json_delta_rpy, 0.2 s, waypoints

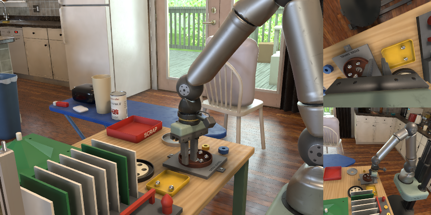R 397 21 65, 0 0 -100, 29 96 0, 24. Base. Camera -58 817 533, 54 -78 -32, -83 -56 -2

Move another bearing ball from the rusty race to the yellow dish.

{"arm": {"position": {"x": -2.2, "y": -50.0, "z": 0.0}, "rotation": {"roll": -0.2, "pitch": 0.2, "yaw": -8.0}}, "base": {"forward": 0.0, "left": 0.1, "turn_left": 0.0}}
